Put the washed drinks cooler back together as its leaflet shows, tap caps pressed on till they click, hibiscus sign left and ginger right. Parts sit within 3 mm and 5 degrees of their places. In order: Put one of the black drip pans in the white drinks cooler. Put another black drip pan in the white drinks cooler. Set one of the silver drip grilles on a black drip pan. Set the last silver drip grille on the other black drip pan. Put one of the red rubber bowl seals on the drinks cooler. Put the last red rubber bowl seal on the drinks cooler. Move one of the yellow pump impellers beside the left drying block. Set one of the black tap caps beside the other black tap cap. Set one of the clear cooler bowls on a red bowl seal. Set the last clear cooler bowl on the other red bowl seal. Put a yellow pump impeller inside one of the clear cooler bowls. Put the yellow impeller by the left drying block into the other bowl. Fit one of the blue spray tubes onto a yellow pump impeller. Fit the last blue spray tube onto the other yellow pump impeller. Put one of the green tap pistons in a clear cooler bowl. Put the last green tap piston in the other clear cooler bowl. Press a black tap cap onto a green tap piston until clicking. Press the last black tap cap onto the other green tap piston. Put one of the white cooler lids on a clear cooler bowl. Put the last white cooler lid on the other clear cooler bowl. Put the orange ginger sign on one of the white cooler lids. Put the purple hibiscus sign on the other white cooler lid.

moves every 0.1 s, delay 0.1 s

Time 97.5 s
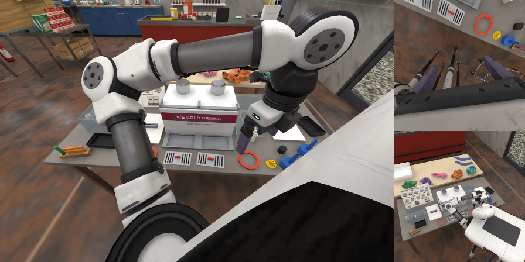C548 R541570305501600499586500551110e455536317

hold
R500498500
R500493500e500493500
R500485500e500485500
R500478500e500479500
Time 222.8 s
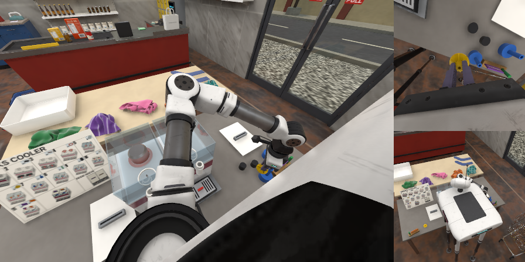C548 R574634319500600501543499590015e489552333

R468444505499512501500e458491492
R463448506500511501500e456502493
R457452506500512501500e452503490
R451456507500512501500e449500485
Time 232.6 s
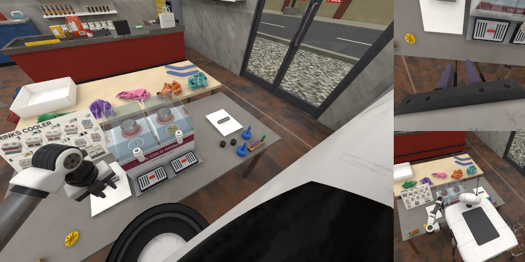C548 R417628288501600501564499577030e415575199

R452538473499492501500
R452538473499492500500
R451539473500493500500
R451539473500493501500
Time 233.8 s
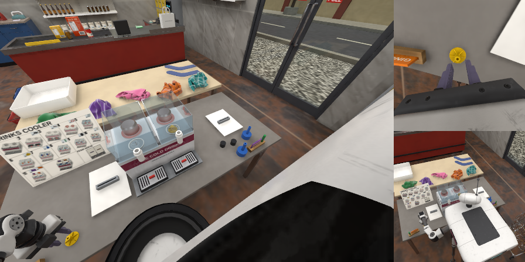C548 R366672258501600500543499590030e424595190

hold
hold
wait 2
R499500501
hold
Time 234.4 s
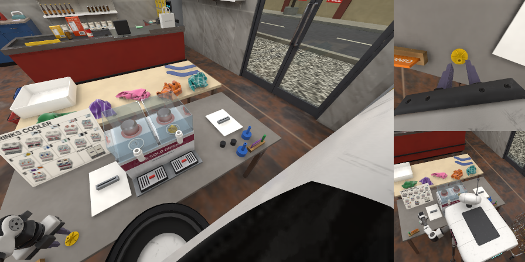C548 R365672258500600500543500590030e423596190

R499500501
hold
hold
R500509500
R500518500500499500500
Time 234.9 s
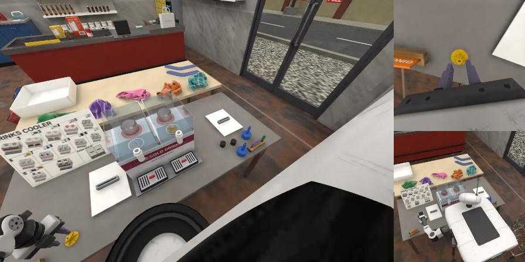C548 R365672258500600500543500590030e423596190

R500523501
R500520500
R500512500
R500504500500500501500
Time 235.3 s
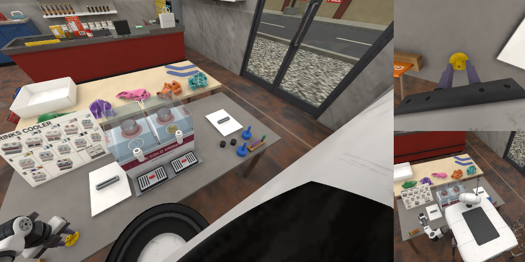C548 R365681258501600500542500591030e423600192

R500500500
hold
hold
hold
R500500500500500500470
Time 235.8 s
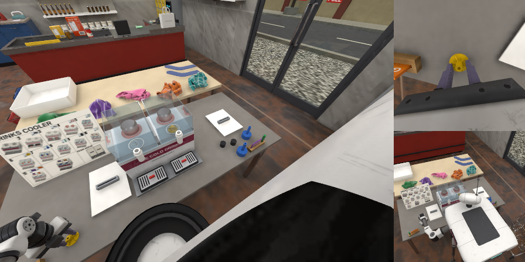C548 R365681258500600500542500591030e423600192

hold
hold
hold
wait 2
R500493500
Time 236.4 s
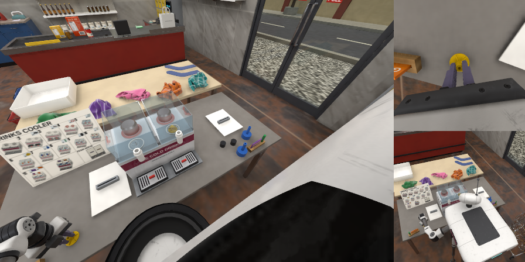C548 R365681258500600500542500591014e423600192

R500482500500501500500
R501467501500502500500e499487496
R503454504500503500500
R505444506500504499500
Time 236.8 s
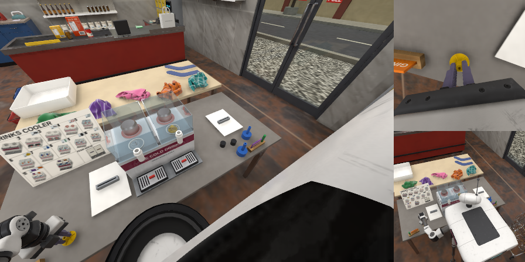C548 R365674258500600500543500590014e423596191

R507439509500505499500
R510438514499506499500
R514439520499507500500e494472504
R517442526500507500500
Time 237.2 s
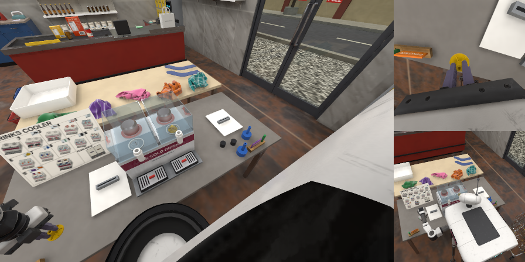C548 R368649262500600500549500587014e422583189

R521447531500507499500
R525451535500508499500
R527455539500508499500
R529458542500508500500
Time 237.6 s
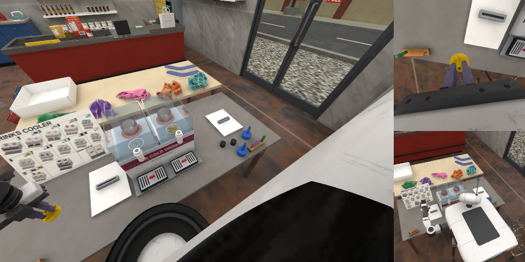C548 R376626274500600500559500581014e418573194

R529459543500508500500
R530461544500509500500
R531463545500509499500
R533466547500508499500
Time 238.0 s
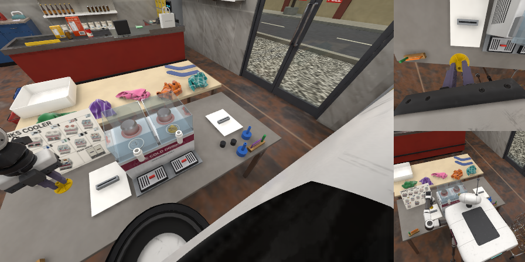C548 R388609292499600500568501573014e412563206

R533468548500508500500
R534471549501508500500
R535474550501508500500
R535477551500507500500
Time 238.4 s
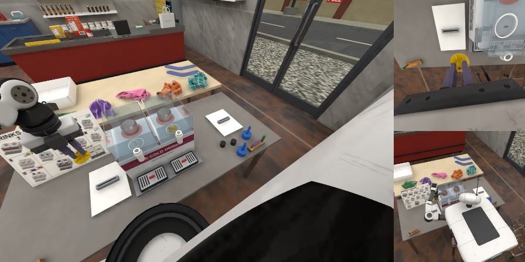C548 R404594314500600500577500564014e407552229

R535479551500507500500
R534485549501506499500
R531492545501505500500
R525503536501503500500
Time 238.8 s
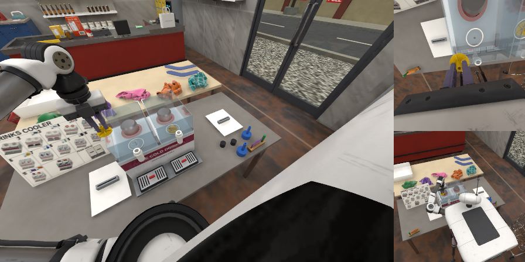C548 R416586333500600499582500557014e406548246

R518514527501503500500
R511528517
R506542509500502500500
R503553504
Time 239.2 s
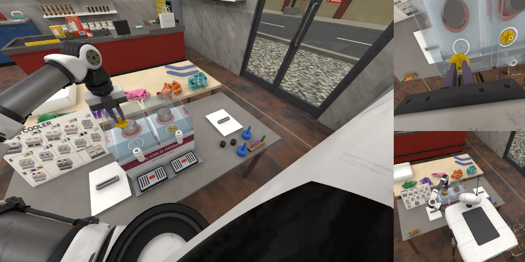C548 R425594346500600500585500553014e406552259

R500557501
R499551500
R500539499
R500524499
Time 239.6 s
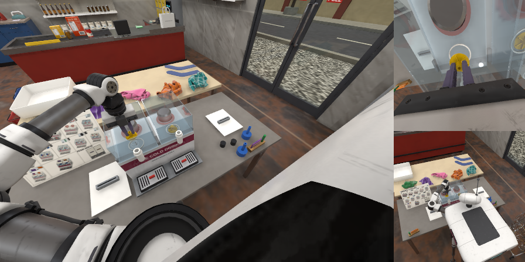C548 R425614346500600499585500552014e404560259

R500511499
hold
hold
hold
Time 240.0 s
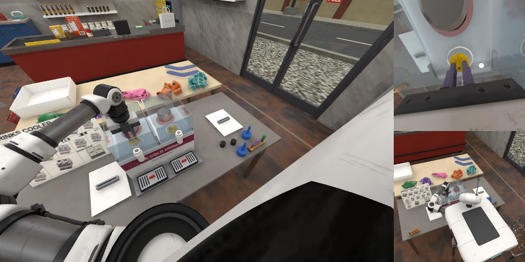C548 R425621346500600500585500552014e403563258

R501502500500501500500
R501505499
R501508499
R500508500
R500509500
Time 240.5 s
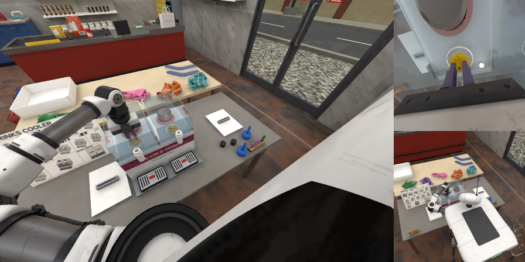C548 R426622346500600500586500552014e403564258

R500510500
R500510500
R500509500
R500505500
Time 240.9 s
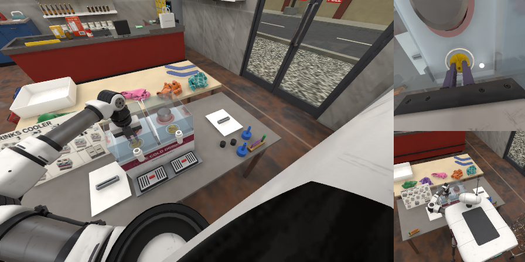C548 R425626346500600500586500552014e403566258

R500502500501500500500
R500500500
hold
R500500500500500500518
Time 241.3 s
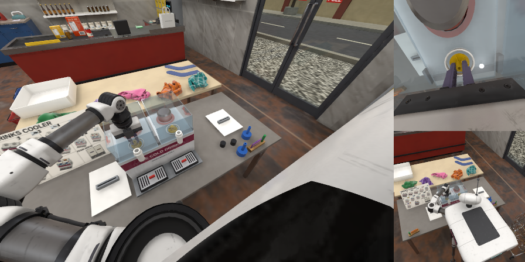C548 R426628346500600501586500552014e403567258

hold
hold
hold
hold
hold
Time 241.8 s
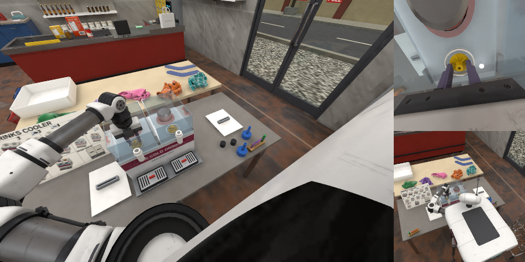C548 R426628346500600501586500552032e403567258

R500498500
R500489500
R500478500
R500467500
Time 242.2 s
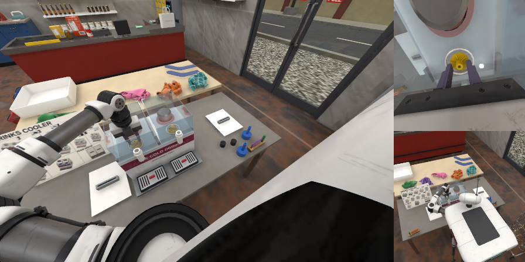C548 R426625346500600501586500552032e403566258

R500460500
R500449500
R502441501
R508444503500501500500
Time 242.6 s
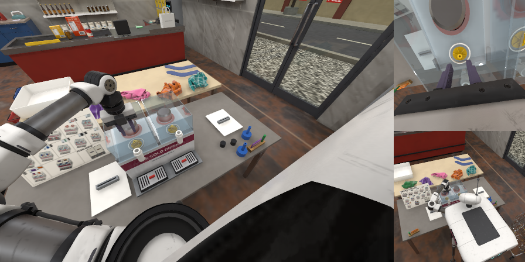C548 R425606346500600501586500552032e404558258

R514453505500502501500
R526467509501502501500
R538479513501502501500e511481520
R551492517502503501500
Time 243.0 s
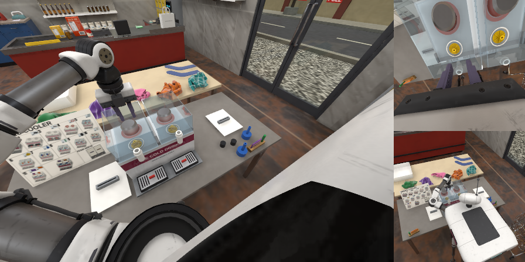C548 R433588349499600502587500550032e408548262

R560500521502504501500
R564505522503505501500
R564506522503505501500
R564506522503505501500
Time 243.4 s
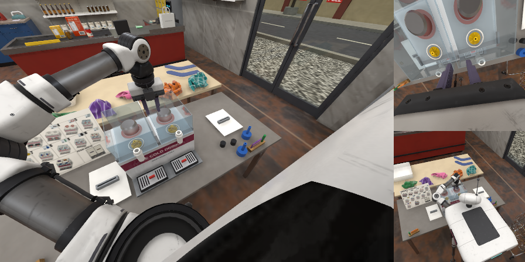C548 R458588357497600505590500544032e414543275

R565507523503505501500e523508548
R565509523504506501500e525512548
R564511522504506501500e530507545
R563511522504506501500
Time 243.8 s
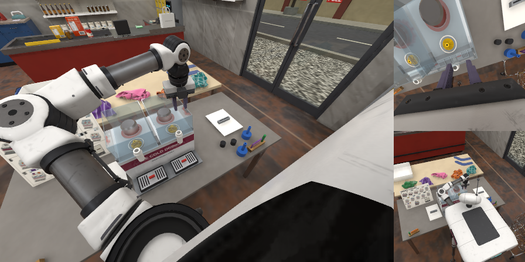C548 R485591367495599510593501537032e423544295

R563513522504506500500
R563515522505506500500
R562517522505506501500
R562518522505506501500
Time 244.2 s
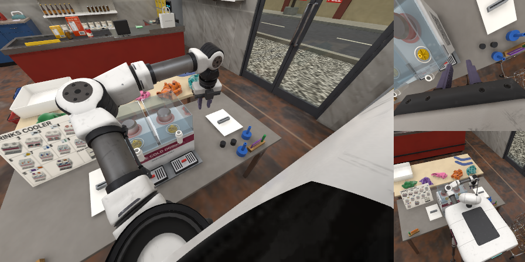C548 R511597376495599515596500529032e439545312

R562520522504507500500
R561522523504507500500
R560523523505506500500
R560524522505506500500
